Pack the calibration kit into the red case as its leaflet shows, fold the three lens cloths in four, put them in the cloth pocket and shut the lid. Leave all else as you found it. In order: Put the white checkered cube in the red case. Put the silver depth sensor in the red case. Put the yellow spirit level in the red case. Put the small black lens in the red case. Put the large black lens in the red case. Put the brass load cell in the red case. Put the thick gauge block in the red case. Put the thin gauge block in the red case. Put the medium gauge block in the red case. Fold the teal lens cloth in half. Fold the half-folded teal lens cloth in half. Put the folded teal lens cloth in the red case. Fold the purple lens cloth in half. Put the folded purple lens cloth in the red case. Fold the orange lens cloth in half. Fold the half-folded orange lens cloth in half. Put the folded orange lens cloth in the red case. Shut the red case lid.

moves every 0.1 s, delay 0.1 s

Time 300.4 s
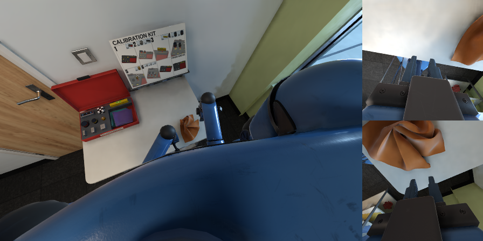C566 R532698342500600500491500600028e543651264 L481701297499600500592501538029e443651228 E478566

R490499496 B500489500
R489500496 B500488500
R488500496 B499487500
R486500495 B499486500
R486500495 B500485500
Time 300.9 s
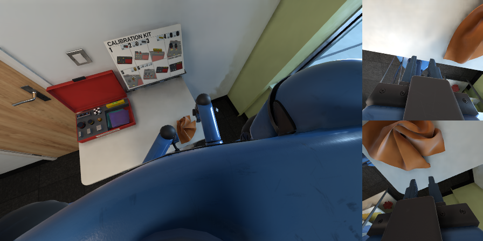C566 R525698339500600500491500600028e544651263 L481701297499600500592501538029e443651228 E478566

R486500495 B500484500
R485500495 B499484500
R485500495 B499484500
R486499494 B499484500
R485499494 B499485500
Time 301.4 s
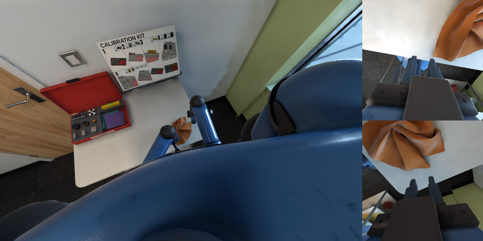C566 R516698336500600500491500600028e544651262 L481701297499600500592501538029e443651228 E478566

R486500495 B499485500
R487500495 B500486500
R488500496 B500487500
R488500496 B500488500
R489500496 B499489500
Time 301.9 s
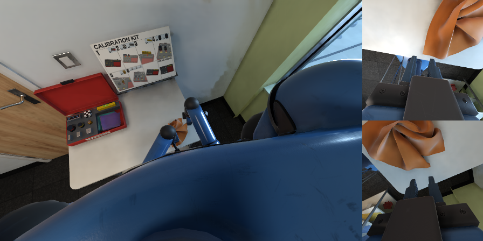C566 R509698334500600500491500600028e544651263 L481701297499600500592501538029e443651227 E478566

R491499497 B499491500
R493499497 B500492500
R494499497 B500494500
R496500499 B500496500
R497500500
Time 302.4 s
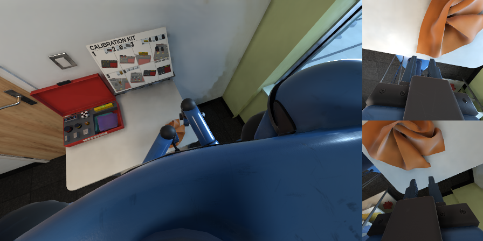C566 R506698332500600500491500600028e544651264 L481701297499600500592501538029e443651228 E478566

hold
hold
hold
hold
hold
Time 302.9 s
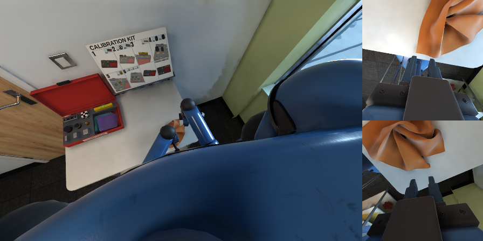C566 R506698333500600500491500600028e544651264 L481701297499600500592501538029e443651228 E478566

R499503500500501500508 L500502500500500500506
R498506500500502500500 L500505500
R497510501500503500500 L500509500
R496513501500503500500 L500511500
R496515501500504500500 L500512500
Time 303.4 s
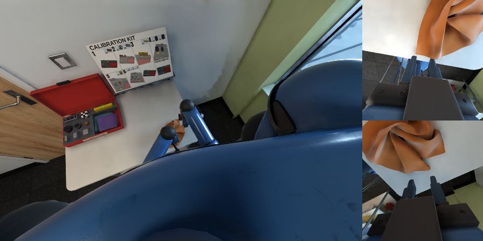C566 R504702333500600500495500600036e544651264 L481705297499600500592501538029e443651227 E478566

R496516501500504500500 L501513500
R496517500500504500500 L501513500
R497516500501503500500 L500513500
R497515500501502500500 L500512500
R498514499 L500511499501501499500
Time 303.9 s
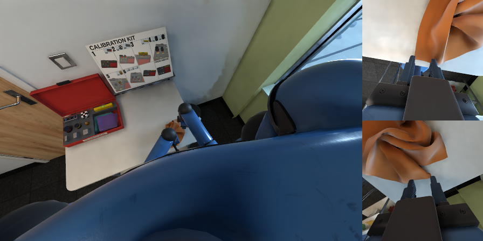C566 R502711333500600500502500600036e544651265 L482712297499600499592501538035e443651227 E478566

R499511500500500500500 L501509500
R499508500 L500507500500500500500
R499504500
hold
hold
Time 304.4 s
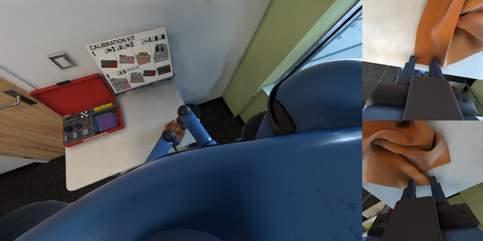C566 R502715333500600500502500600036e544651265 L482715297500600500593500538035e443651227 E478566

hold
L500501499
R501501500
R501502500 L500501500
hold
L500501500
R500501500
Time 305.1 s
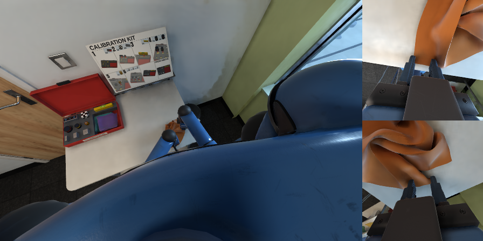C566 R502715333500600500502500600036e544651265 L482715297500600500593500538035e443651227 E478566

L500501500
R499501500
hold
R500501500 L500501500
hold
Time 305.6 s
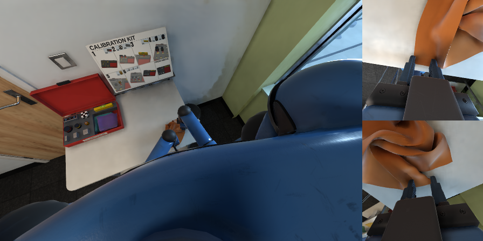C566 R502716333500600500502500600036e544651265 L482716297500600500593500538035e443651227 E478566

hold
hold
R500501500500500500497 L500501500500500500497
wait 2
R500502500 L500502500500500500497
R500502500500500500497
L500501500500500500497
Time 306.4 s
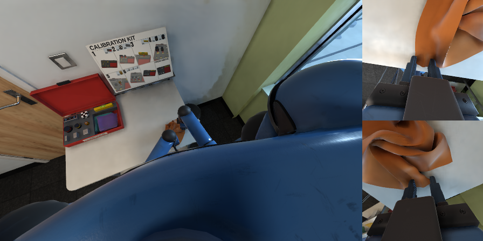C566 R502716333500600500502500600030e544651265 L482716297500600500593500538029e443651227 E478566

R500502500500500500497
L500502500499500500497
R500502500500500500497
L499502500500500500497
R500502500500500500497
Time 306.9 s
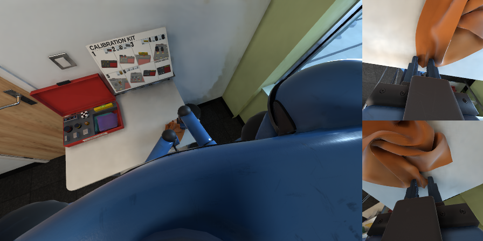C566 R502716333500600500502500600025e544651265 L482716297500600500593500538020e443651228 E478566

L499501499500500501497
R501502500500500500497
L500502500500500500497
R500502500500500499497
L500501500499500500497
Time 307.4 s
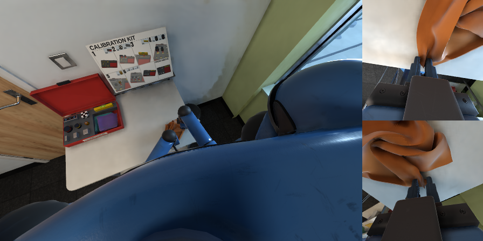C566 R502716333500600500502500600019e544651265 L482716297500600501593500538015e443651227 E478566

R500502500500500500497
L500502500500500500497
R501502500500500500497
L499502499500500500497
R500503500500500500497
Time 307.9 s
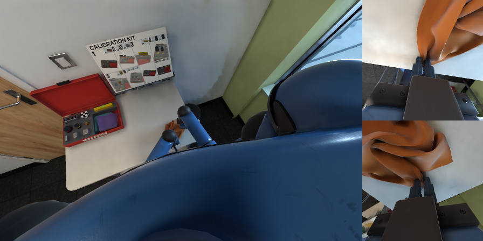C566 R502716333500600500502500600011e544651265 L482716297500600501593500538003e443651227 E478566

hold
R500502500499500500497 L499503500
hold
hold
hold
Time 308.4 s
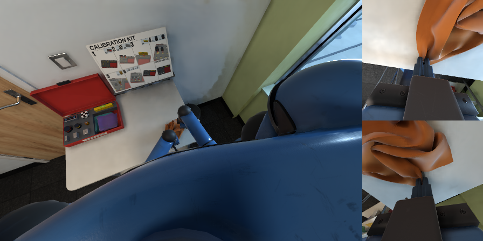C566 R502716333500600500502500600003e543651266 L482716297500600501593500538003e443651227 E478566

hold
L499502499
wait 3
R501498501e500495500 L500498500e501495501
R500490501e500487500 L500490500e501487501
R500481501e500481500 L500481500e500481501
R500475500e500479499 L500475499e500479500
R500475499e500479499 L500474499e500479500
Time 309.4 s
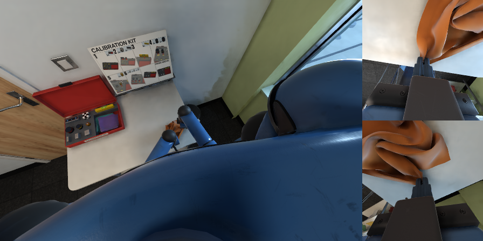C566 R502716333500600500502500600003e544650265 L482716297500600500593500538003e443650227 E478566

R500477499e500479500 L500477499e500479500
R500480500e500479500 L499480500e500479501
R500481500e500479500 L500482500e501479501
R500486500e500479500 L500486500e501479501
R500493500 L500493500
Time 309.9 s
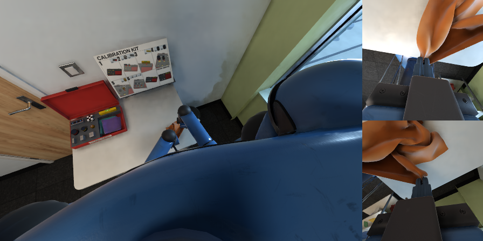C566 R502716333500600500502500600003e544650265 L482716297500600500593500538003e443650227 E478566

L500498500
hold
hold
hold
R499497501501501500497 L498497501500500500497
R498493501501503500500 L495493503
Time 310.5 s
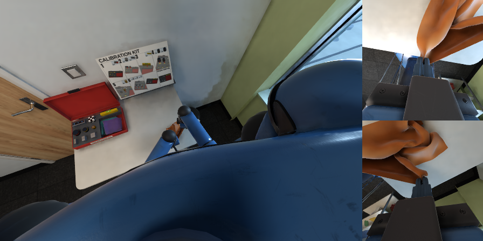C566 R502717333500600500502500600003e544651265 L482716297500600500593500538003e443651227 E478566

R497490501500505500500 L493490504
R496488502500506500505 L492489504500500501505
R495487503501507500500 L490487506
R494485504501508501500 L488485508501500501500
R493483504500510501500 L486483509
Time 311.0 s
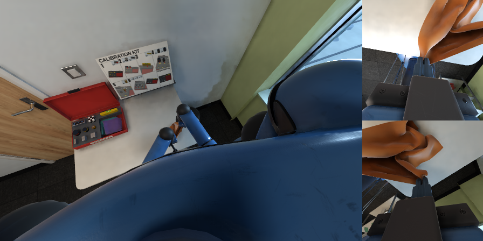C566 R500710334500600501513499599002e543651266 L477710300499600501593500538003e443651227 E478566

R492481504501511500500 L485481509
R491479505501512500500 L484479512501501501500
R490477506501513501500 L482478514502501501500
R489477506501513501500 L481477515502500501500
R488477507502514502500 L480477516502500501500
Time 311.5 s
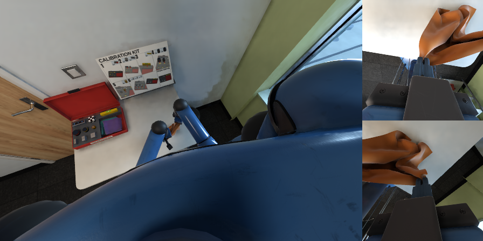C566 R495699337499600503535497594003e540651270 L468699306499600503593500537003e444651230 E478566

R487476508503515503500 L480476517503500502500
R487476508504515503500 L480476517504500502500
R487477508504515503500 L479476518505500502500
R487478508504515503500 L478478518505500502500
R486479510504515504500 L479479519505499502500
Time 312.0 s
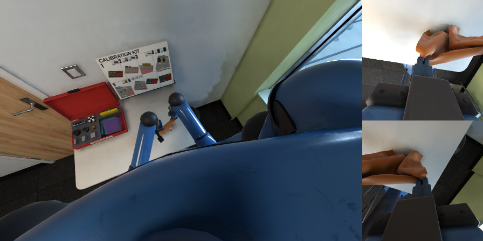C566 R488686341496599511560494580003e536651275 L456686316496599510593500537003e444651235 E478566

R486481511503515504500 L479481520504499502500
R487484512502513503500 L479484521502500502500
R487486514501511502500 L480486522
R486488515499510501500 L481488523
R486488516498509501500 L481488524
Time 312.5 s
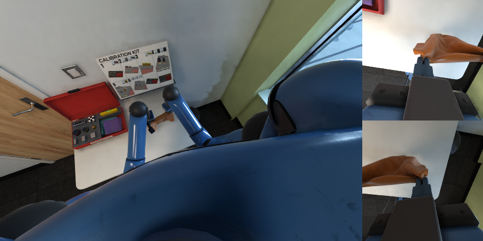C566 R480677348494598516579495562003e529649283 L445677327493599515593501537003e444649246 E478566

R486489517499508501500 L481489524500500500500
R486490517499508501500 L482490524
R487491517499508501500 L484491523499500500500
R488492517499508501500 L486492522
R489494516499507501500 L488494521
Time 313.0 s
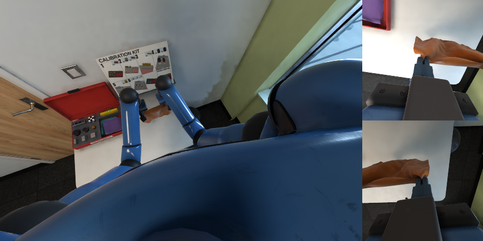C566 R473672356495599514587497550003e523645291 L436672339494599514593501537003e442646258 E478566

R490495514500506501500 L490495519500500499500
R491496513500505501500 L491496516
R493497511500504501500 L492497513500500500500
R495498509500503500500 L494498511
R496499507500503500500 L495498509
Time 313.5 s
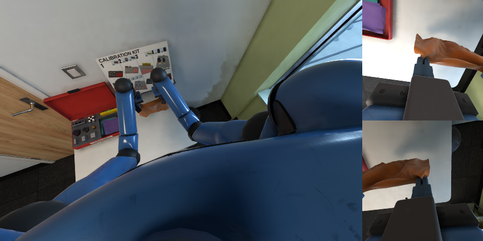C566 R468670365495599514592499539003e517641299 L430670350494599513593500537003e439641269 E478566

R497499504
hold
hold
hold
L500500500
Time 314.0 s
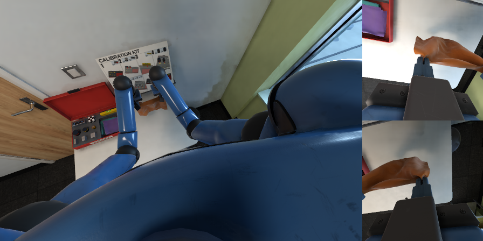C566 R466669366495599514593499538003e516640300 L429669351494599513593501537003e439640270 E478566

hold
hold
hold
hold
hold
